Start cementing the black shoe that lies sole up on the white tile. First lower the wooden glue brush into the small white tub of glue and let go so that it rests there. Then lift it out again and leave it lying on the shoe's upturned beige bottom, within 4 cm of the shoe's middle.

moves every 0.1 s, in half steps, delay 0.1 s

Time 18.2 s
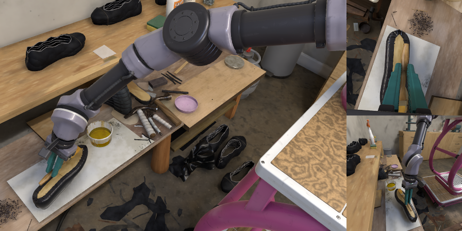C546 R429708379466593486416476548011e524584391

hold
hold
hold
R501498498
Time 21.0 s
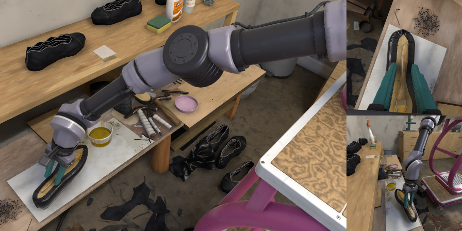C546 R429714378467593486415477548030e525593383

R502492501
R505480503
R512464503
R522448506e494424566
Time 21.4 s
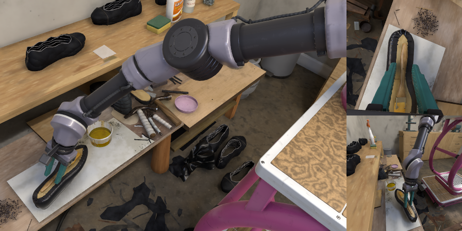C546 R430712378466593486415476548030e524590386

R532436506e494406570
R547432504e493390563
R560432499e490380546
R568434496e484376526
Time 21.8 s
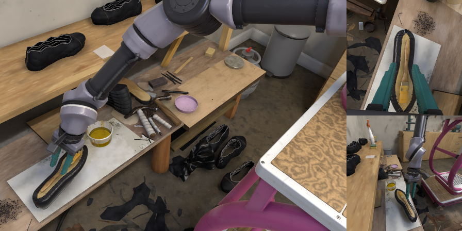C546 R437699379466593487416476548030e523571399

R571438495
R564446494
R553454494
R540466494
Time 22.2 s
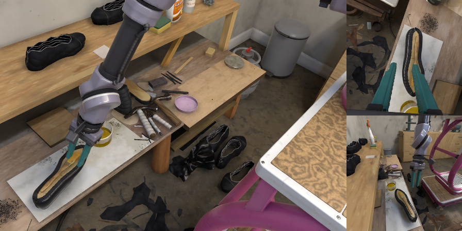C546 R451687379466593486416476548030e518545399

R526476496e490460478
R514488498e501484498
Re502496505
hold
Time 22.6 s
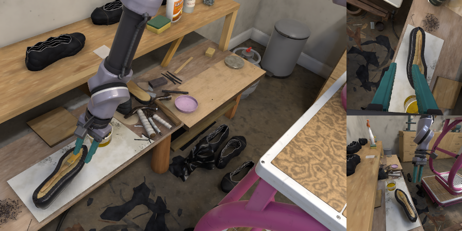C546 R455683379466593486415476548030e515535393

hold
hold
hold
hold
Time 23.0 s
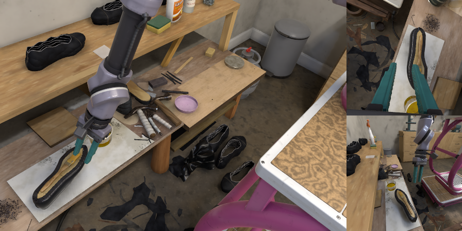C546 R455684378466593486415477548030e515535393

hold
hold
hold
hold
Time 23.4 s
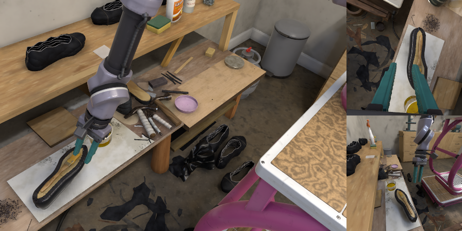C546 R455684378467593486415477548030e515535393

hold
hold
hold
hold
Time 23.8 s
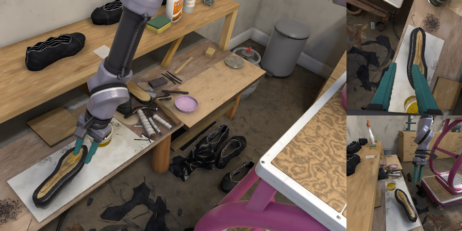C546 R455684378467593486415477548030e515535393

hold
